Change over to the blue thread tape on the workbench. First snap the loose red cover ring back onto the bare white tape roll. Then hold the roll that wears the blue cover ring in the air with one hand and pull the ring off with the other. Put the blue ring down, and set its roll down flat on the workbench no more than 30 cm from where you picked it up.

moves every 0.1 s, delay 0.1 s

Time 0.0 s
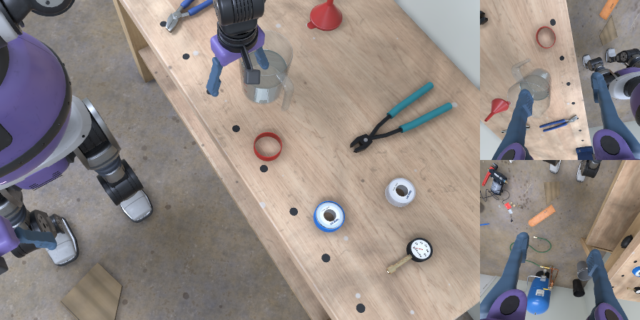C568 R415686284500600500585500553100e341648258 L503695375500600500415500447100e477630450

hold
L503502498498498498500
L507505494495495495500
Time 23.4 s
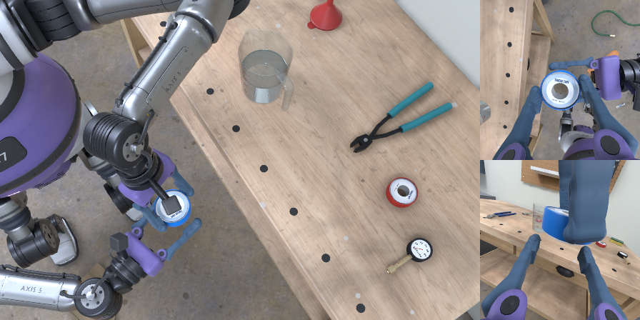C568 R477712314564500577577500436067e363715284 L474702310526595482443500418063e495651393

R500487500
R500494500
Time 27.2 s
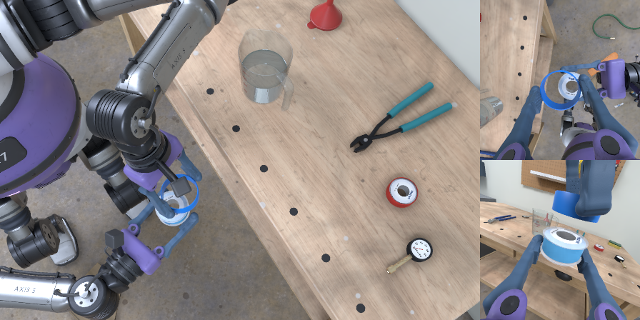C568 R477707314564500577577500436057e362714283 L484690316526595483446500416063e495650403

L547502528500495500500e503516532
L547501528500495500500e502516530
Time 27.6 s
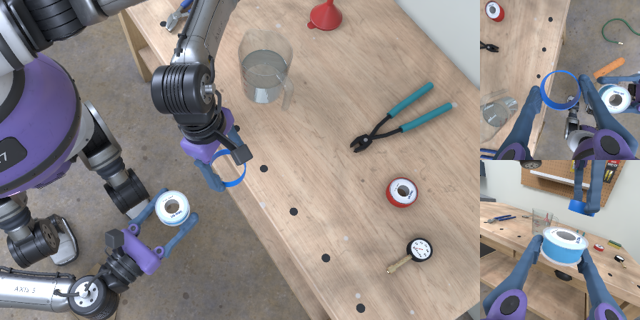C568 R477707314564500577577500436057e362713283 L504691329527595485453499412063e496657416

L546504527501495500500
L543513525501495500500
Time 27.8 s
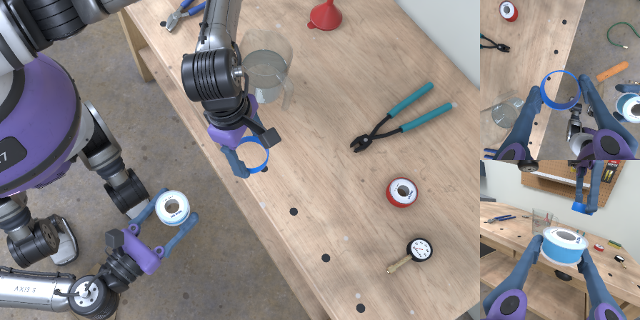C568 R477707314564500577577500436057e363714283 L515691335528595486457499410063e496660421

L536526522500496499500
L523539514500497499500
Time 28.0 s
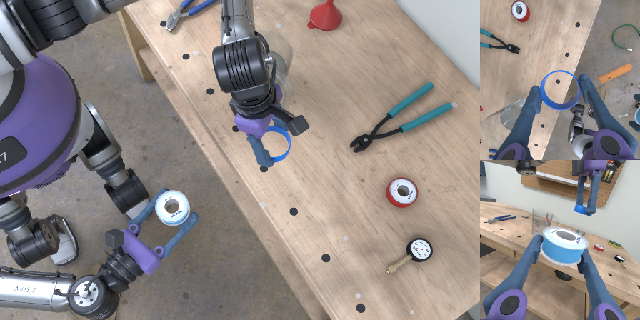C568 R477707314564500577577500436057e362714283 L524695340528595487460500408063e495664425

L511549506
L503554501
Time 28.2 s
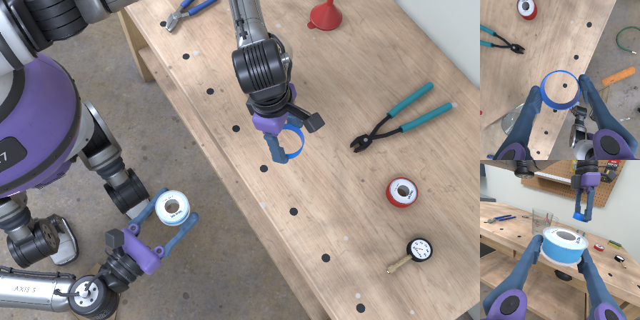C568 R477707314564500577577500436057e362714283 L528705343528595488462500408063e495667427

L500555500e499509506
L499554500
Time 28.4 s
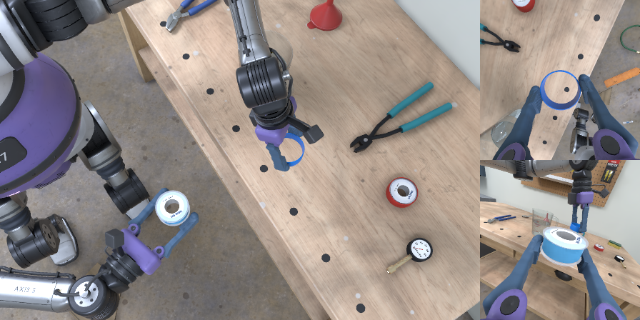C568 R477707314564500577577500436057e363714283 L528717343529595489462500408063e495670427

L500551500
L500546500
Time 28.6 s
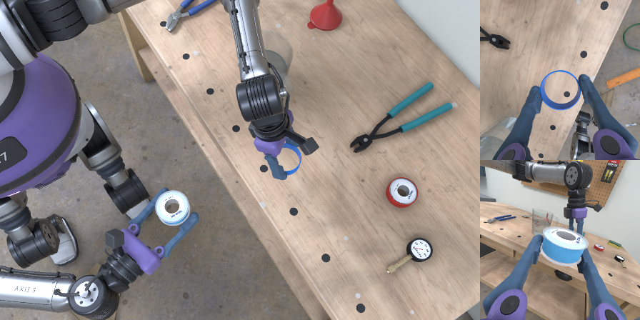C568 R477707314564500577577500436057e363714283 L528726343529595488462500408063e495670427

L500537500
L499526500
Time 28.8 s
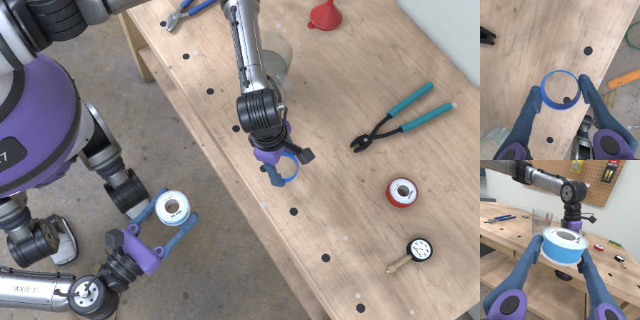C568 R477707314564500577577500436057e363714283 L529736343529595488462500408063e496672427

L499516500499500500523
L500507500
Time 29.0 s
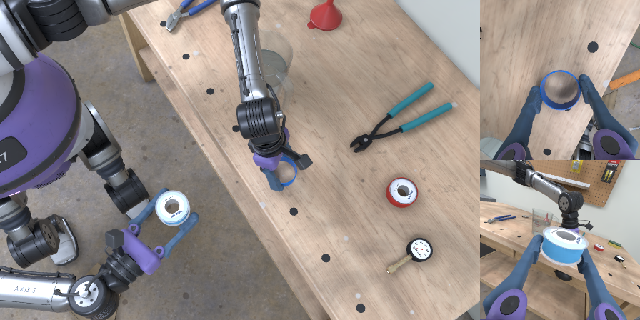C568 R477707314564500577577500436057e363714283 L528743343529595488462500408063e496674426

hold
hold
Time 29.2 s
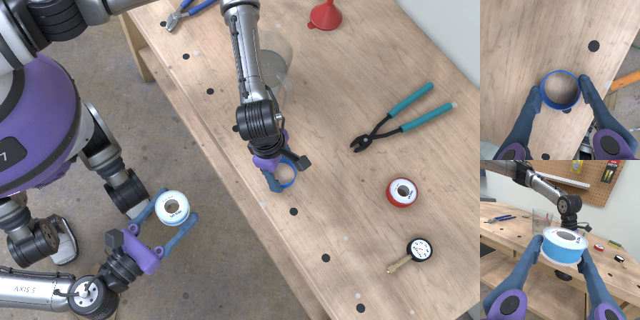C568 R477707314564500577577500436057e362714283 L528744343529595488462500408068e496674426

hold
hold
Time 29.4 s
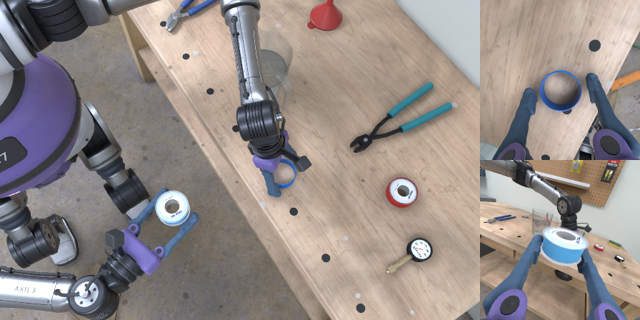C568 R477707314564500577577500436057e362714283 L528745343529595488462499408086e496674426

hold
hold
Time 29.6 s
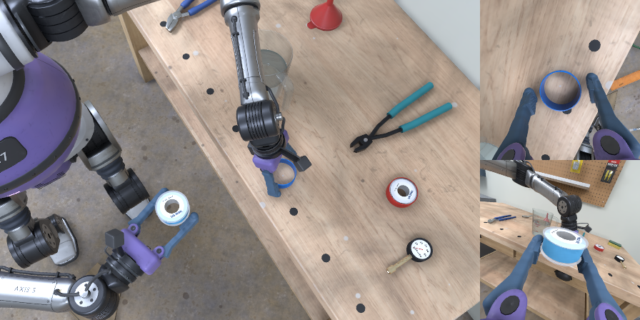C568 R477707314564500577577500436057e363714283 L528744343529595488462499408086e496674426

L500492500
L500482500
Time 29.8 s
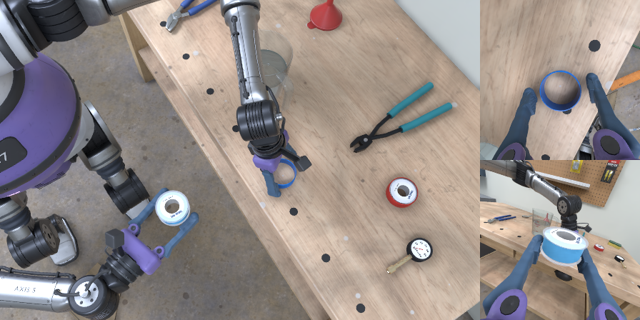C568 R477707314564500577577500436057e363714283 L528743343529595488462499408086e496674426

L500468500
L500458500e498492504
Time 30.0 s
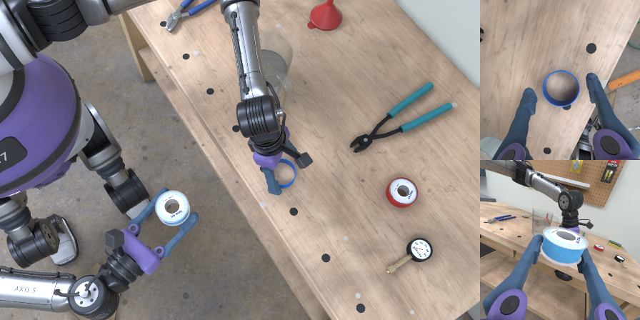C568 R477707314564500577577500436057e363714283 L528737343529595487462499408086e495673427

L500451500e498489503
L500448500
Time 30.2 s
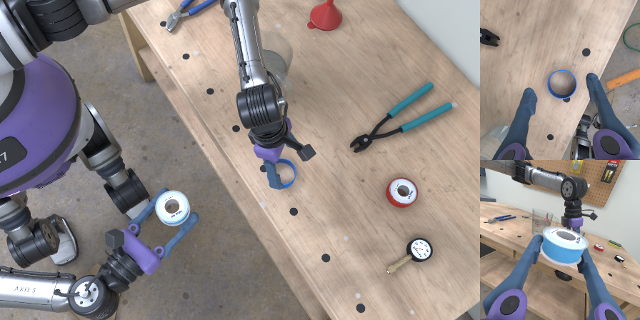C568 R477707314564500577577500436057e363714283 L528726343529595487462499408086e495671428

L500446500
L499447499
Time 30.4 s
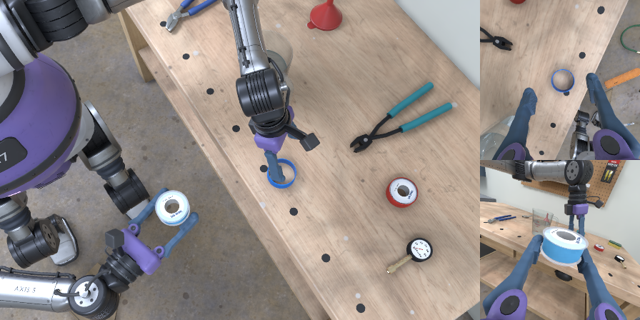C568 R477707314564500577577500436057e363714283 L528717343529595487462499408086e495670428

L494449497501501500500
L487452492
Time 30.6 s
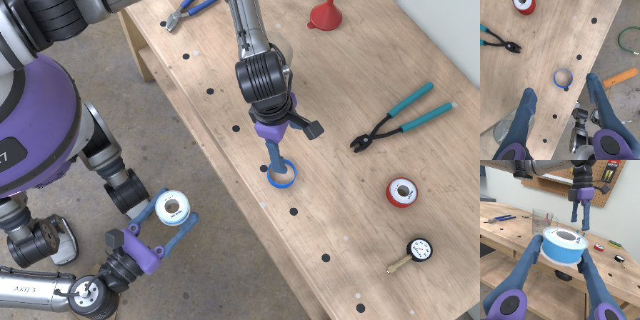C568 R477707314564500577577500436057e363714283 L527702343528595487461499408086e495666426

L475464484500502500500
L464477477500504500500e501481483
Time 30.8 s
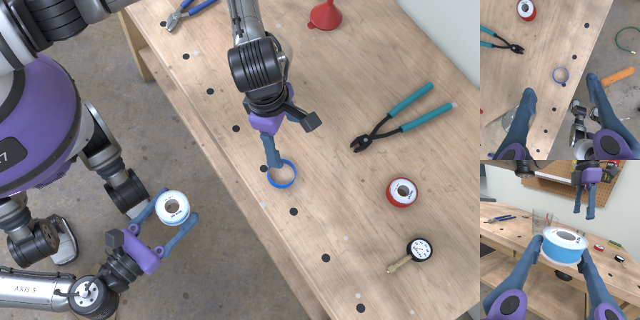C568 R477707314564500577577500436057e363714283 L522694339528595487460499409086e496663423

L458490473501505500500
L455497472500505500500
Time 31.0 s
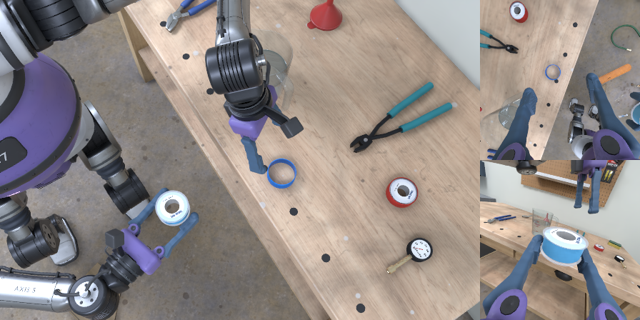C568 R477707314564500577577500436057e363713283 L513691334528595486456500410086e496658419

L454501472500505500500
L454500472500505500500
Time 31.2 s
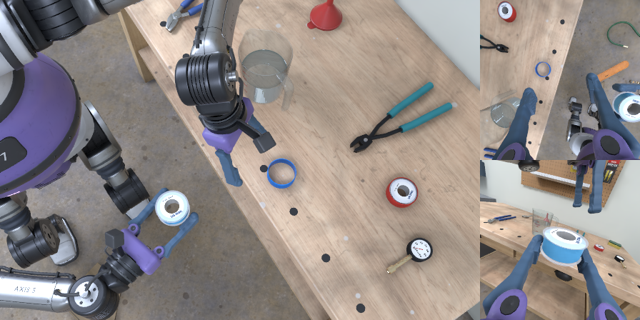C568 R477707314564500577577500436057e363714283 L503691327528595485453500412086e496656413

L454500471500506501500e498483471
L454501472500506501500e496482470
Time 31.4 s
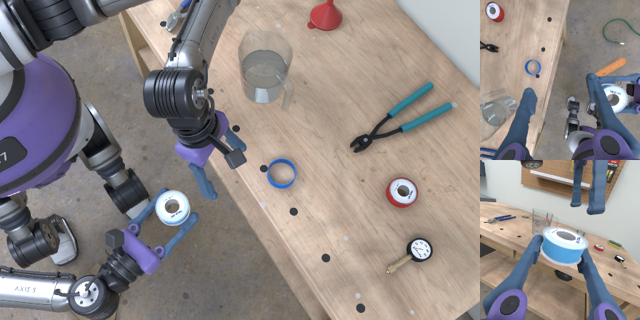C568 R477707314564500577577500436057e363714283 L492691321527595484449500414086e496652406

L455501472499505500500e495485467
L458504474499505500500e494488467
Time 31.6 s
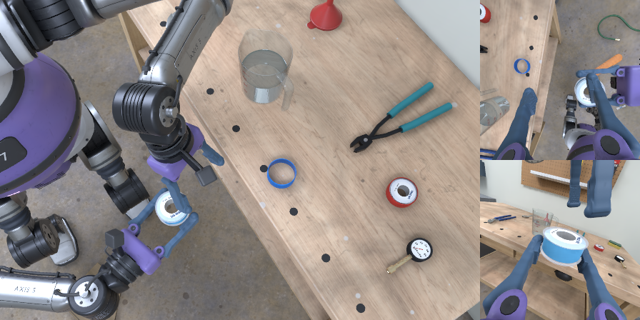C568 R477707314564500577577500436057e363714283 L482691315527595483446500416086e495649399

L472515482500503501500
L487526492
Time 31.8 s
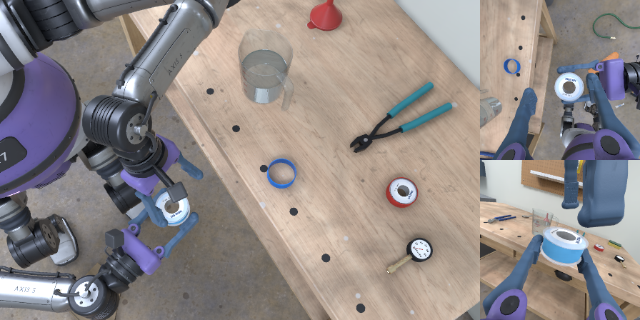C568 R477707314564500577577500436057e363714283 L475694310526595483444500417086e494647393

L497525498
L500517500
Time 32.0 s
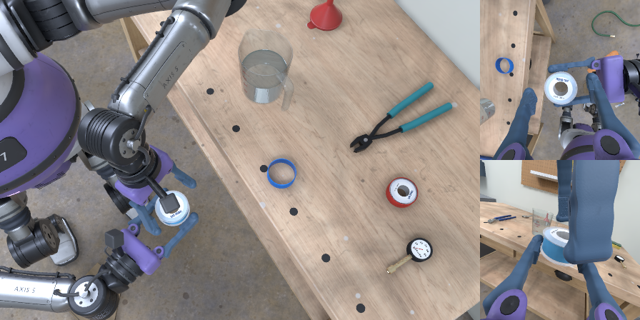C568 R477707314564500577577500436057e363714283 L474699310526595483444500417086e494648392

L500509500
L500503500500501500500
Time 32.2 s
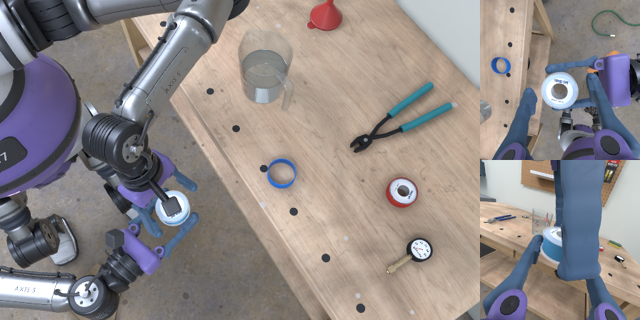C568 R477707314564500577577500436057e362714283 L474702310526595482444500417086e495650392

hold
L500499500500500500460
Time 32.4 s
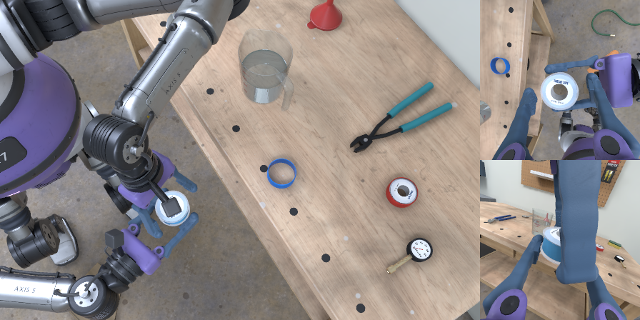C568 R477707314564500577577500436057e363714283 L474702310526595482443500418086e495651392

hold
L500500500
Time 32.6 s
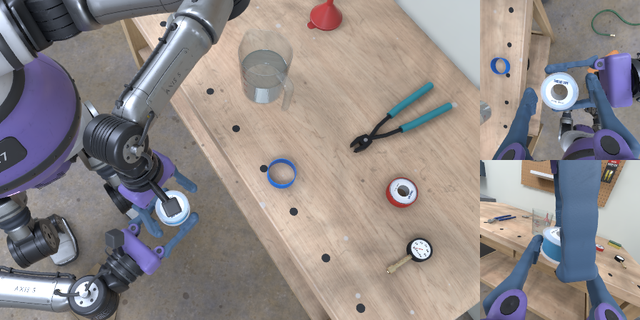C568 R477707314564500577577500436057e363714283 L474702310526595482443500418065e495651392

hold
hold
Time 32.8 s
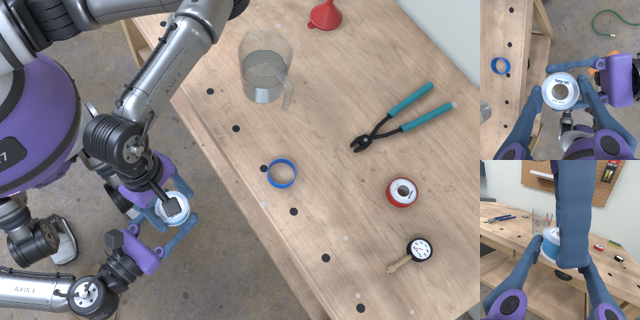C568 R477707314564500577577500436057e362714283 L475702310526595482443500418058e495651392

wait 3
R500500501500500500523
hold
hold
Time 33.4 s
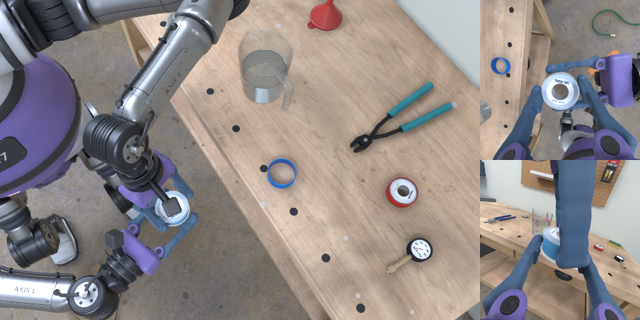C568 R477707314564500577577500436057e362714283 L475702310526595483443500418058e495651392

hold
hold
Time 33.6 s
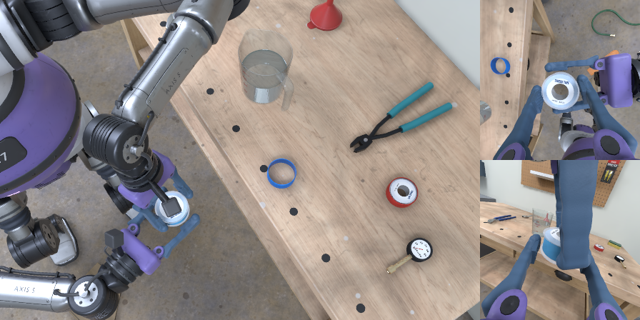C568 R477707314564500577577500436076e362714283 L474702310526595482443500418058e495651392

hold
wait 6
R497503495 L503493500
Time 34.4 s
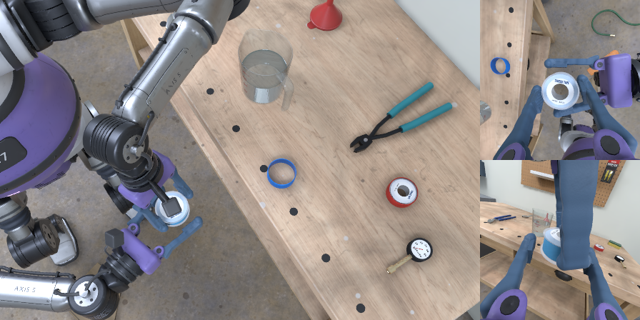C568 R477707314564500577577500436080e362714283 L474702310526595482443500418058e495651392

R492505489 L509488501
R484504481 L524497503
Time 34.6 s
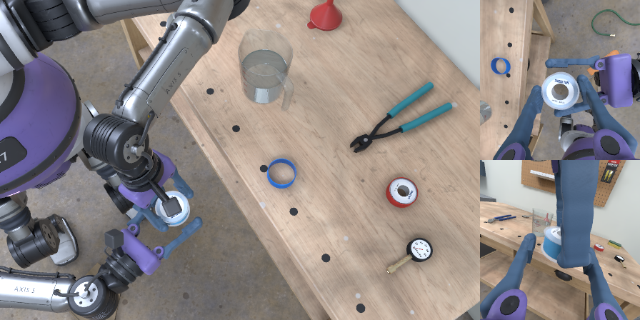C568 R476708313564500577577500436080e361714282 L476700310526595482443500418058e495650393

R478501475 L539510504500499500500e505510517
R475498469 L548519505500498500500e505513518
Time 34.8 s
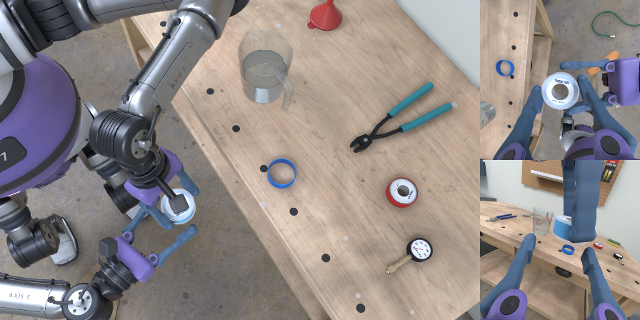C568 R473708310564500577577500436080e359715280 L480700310526595482443500418058e495651395

R473494466 L550521505e505515516
R473491468 L550521505500499500500e504514513
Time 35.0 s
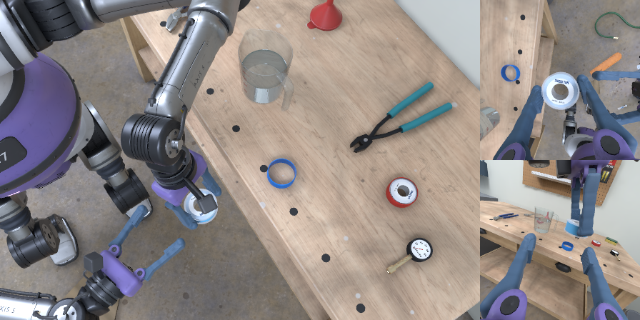C568 R468708303564500577577500436080e354716276 L490704311525595483444500417058e496654398

R477489473 L550521506
R483491480 L550522506500498499500
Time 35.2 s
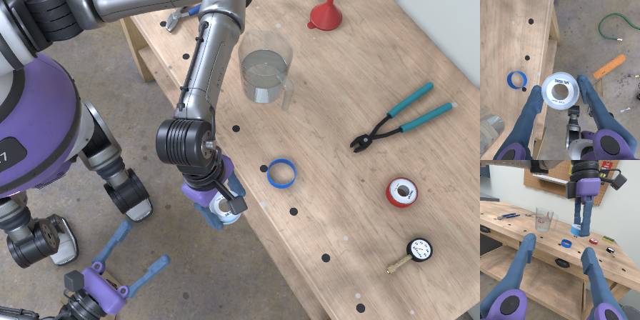C568 R460706294564500577577500436080e347716271 L504709313525595483445500416058e498659402

R489494487 L551521506
R495497494 L551521505
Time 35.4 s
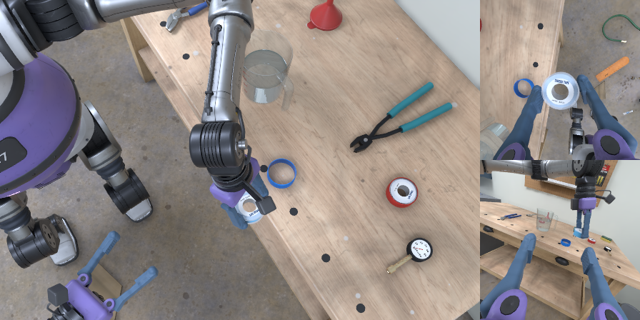C568 R457704290564500577577500436080e345715269 L515714314526595484446500416058e498662403

L551521505499499500500e502509497
L550521505500498500500e501506493
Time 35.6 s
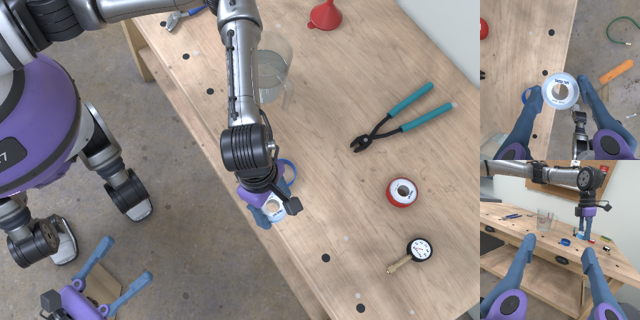C568 R456704289564500577577500436080e345715269 L524718315526595484446500416058e498663403

L549522505500498499500e501507490
L547525504
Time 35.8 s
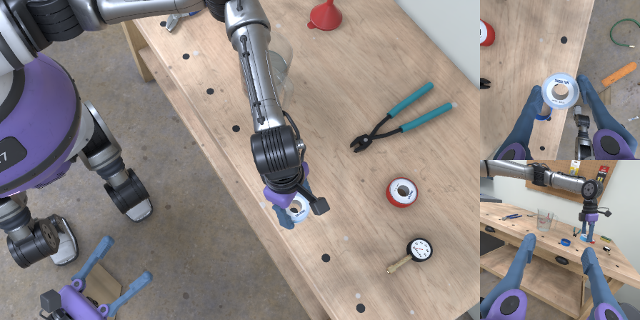C568 R456703289564500577577500436080e345715269 L535723316525596484448500415058e499665402

L541529503499499499500
L524532501
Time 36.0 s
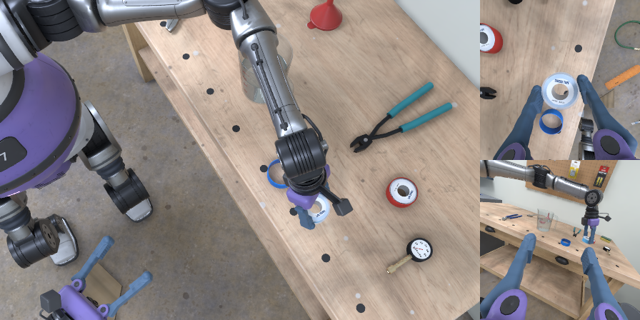C568 R456703289564500577577500436080e345715269 L545728318526595485448500414058e499667399

L508533499
L501526499
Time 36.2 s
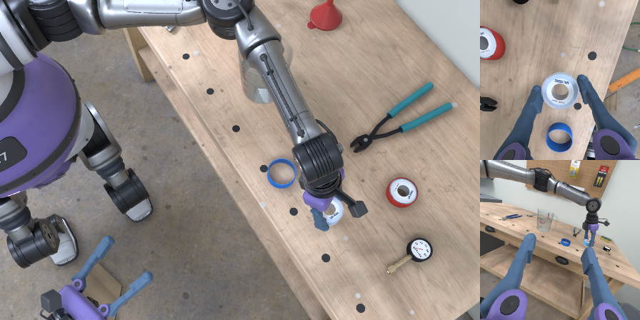C568 R456704289564500577577500436080e345715269 L552737318526595484449500414058e499672396

L499517500500500500528
L499508500
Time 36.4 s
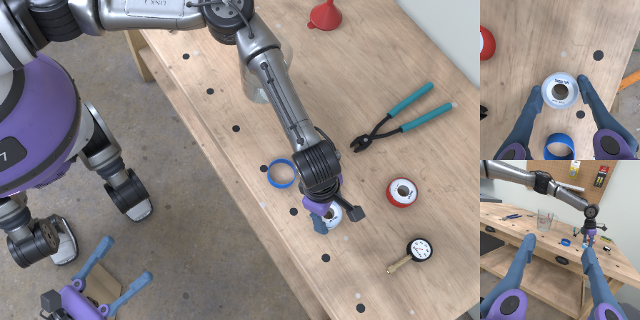C568 R456704289564500577577500436080e345715269 L552743318526595484449500414058e499673395

hold
hold
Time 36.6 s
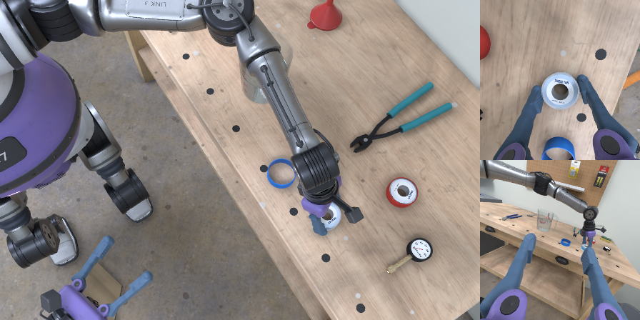C568 R456703289564500577577500436080e345715269 L552744318526595484449500414063e499674395

hold
hold
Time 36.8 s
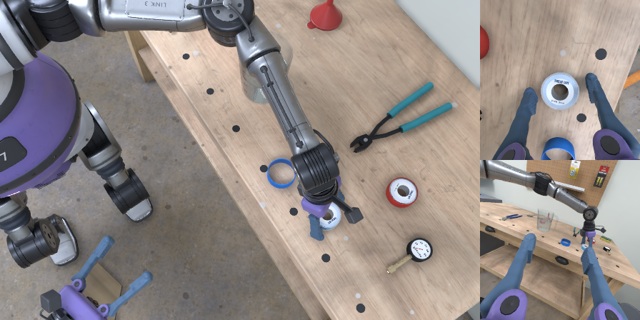C568 R456704289564500577577500436080e345715269 L552744318526595484449500414086e499674395

hold
hold
L500494499
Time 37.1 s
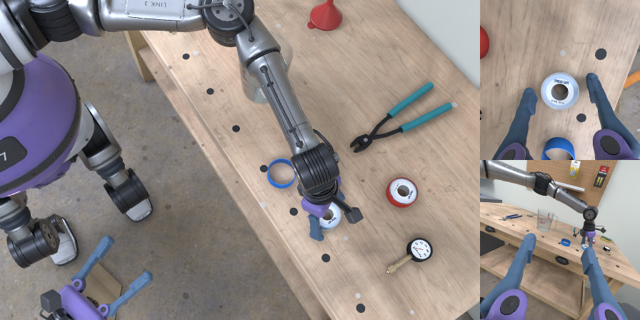C568 R456704289564500577577500436080e345715269 L552744318526595484449500414086e499674395

L500486500
L498475501e500489504
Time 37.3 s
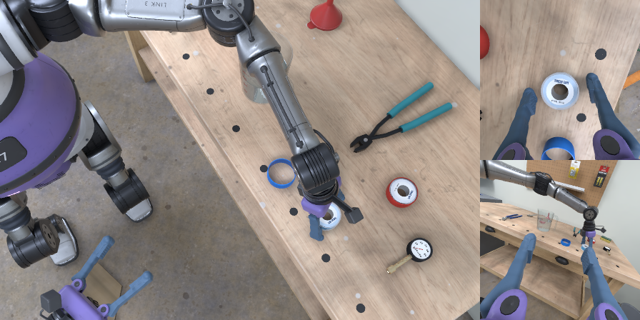C568 R456704289564500577577500436080e345715269 L552742318526595484449500414086e499673395

L495467503e499484509
L489462507
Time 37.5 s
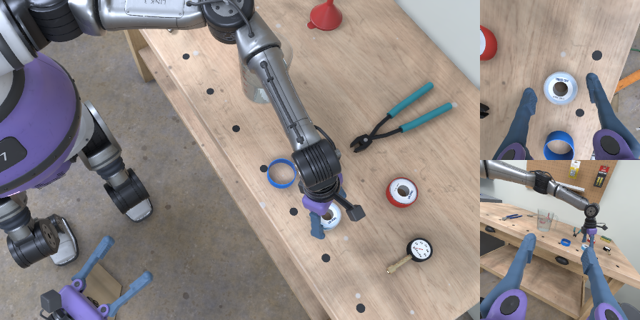C568 R456704289564500577577500436080e345715269 L551736318526595484449500414086e499669397

L483461510
L481465511
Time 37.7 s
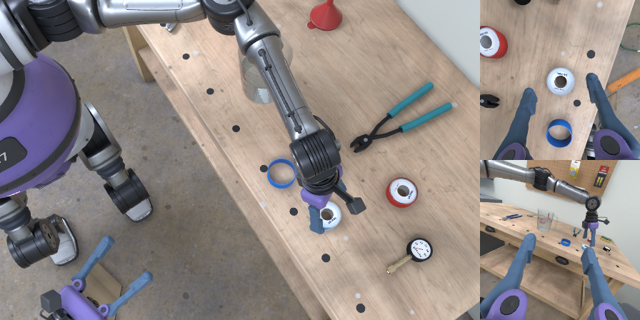C568 R456704289564500577577500436080e345715269 L548727320526595484449500414086e499666402

L480472511
L484480510
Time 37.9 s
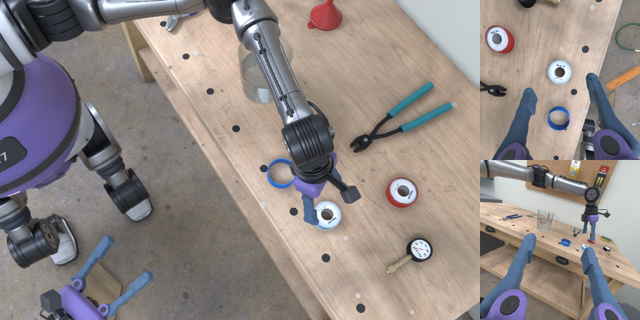C568 R456703289564500577577500436080e345715269 L545721322527595484449500414086e499665404

L490487507
L495494503
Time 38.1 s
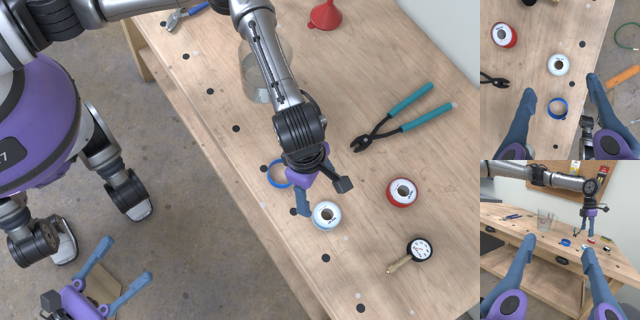C568 R456703289564500577577500436080e345715269 L541717324527595484449500414086e498665408

L498499500
hold
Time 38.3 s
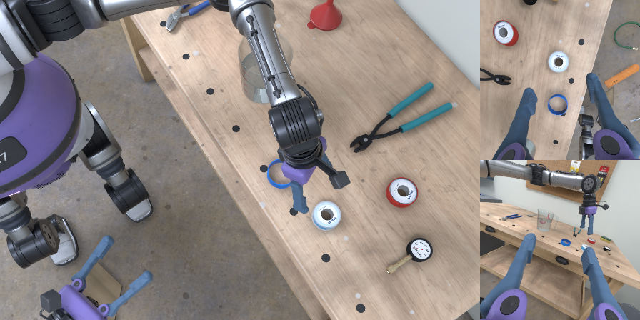C568 R456703289564500577577500436080e345715269 L540715325526595484449500414086e498664409

hold
hold
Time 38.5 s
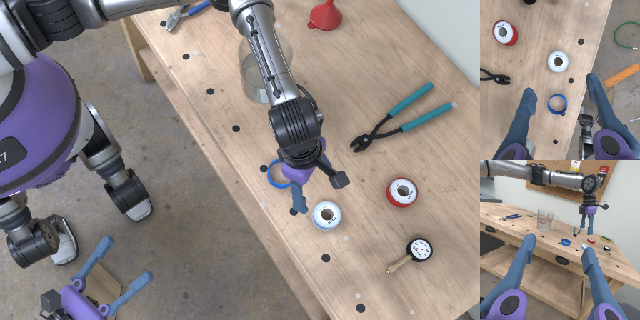C568 R456704289564500577577500436080e345715269 L540715325526595484449500414086e498664409

hold
hold
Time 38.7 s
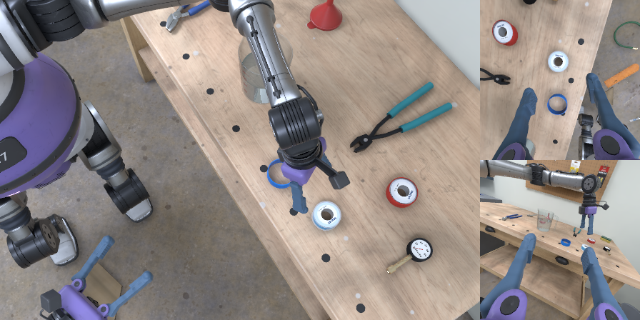C568 R456704289564500577577500436080e345715269 L540715325526595484449500414086e498664409

hold
hold
